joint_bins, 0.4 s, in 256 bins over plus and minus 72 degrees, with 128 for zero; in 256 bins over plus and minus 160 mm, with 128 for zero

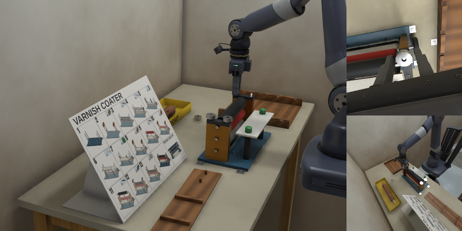R joints 17 26 92 0 62 156, 459 -123 161, 1 0 -100, 11 -99 0, 40. Torso joints 475. Base. Camera 14 1480 705, 37 -85 -37, -92 -40 2

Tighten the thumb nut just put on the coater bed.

128 128 128 128 128 37 93 128 128 128 128
